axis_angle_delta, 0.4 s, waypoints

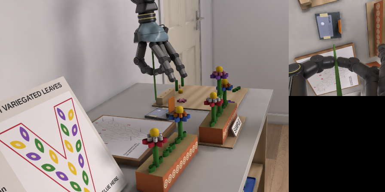R 672 358 173, -9 2 -100, -96 25 9, 0, tips 0 -15 157, 30 99 175, 0 8 159, -30 98 175. Camera 167 1375 442, 46 -84 -29, -89 -46 -7

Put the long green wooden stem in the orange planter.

position: -4.2 9.8 0.9; rotation: 0.12 -0.14 0.98 1.3; gripper: 0.0; thumb: 0.0 0.6 -0.3; index: 0.0 -0.4 0.1; middle: 0.0 -1.1 -0.6; ring: 0.0 -0.4 0.1
